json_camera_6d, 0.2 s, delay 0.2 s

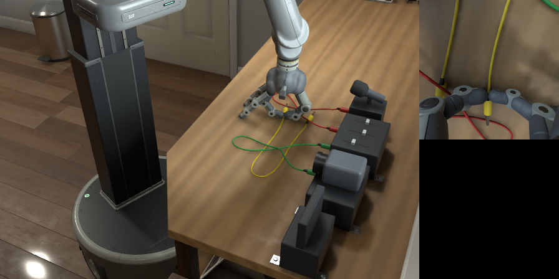R 222 -67 1463, 3 79 62, -96 -15 24, 0, tips 0 -15 156, 30 119 161, 0 9 158, -30 119 161. Base. Camera 856, -4 -79 -61
{"arm": {"position": [0.222, -0.067, 1.463], "rotation": [-0.287, 0.597, -0.749, -0.958, -0.154, 0.244], "gripper": 0.000, "thumb": [0.000, -0.015, 0.156], "index": [0.030, 0.119, 0.161], "middle": [0.000, 0.009, 0.158], "ring": [-0.030, 0.119, 0.161]}, "base": [0.000, 0.000, 0.000]}

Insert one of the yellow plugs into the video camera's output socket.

{"arm": {"position": [0.219, -0.084, 1.441], "rotation": [-0.326, 0.590, -0.739, -0.945, -0.178, 0.275], "gripper": 0.000, "thumb": [0.000, -0.009, 0.154], "index": [0.030, 0.107, 0.170], "middle": [0.000, 0.000, 0.154], "ring": [-0.030, 0.107, 0.170]}, "base": [0.000, 0.000, 0.000]}
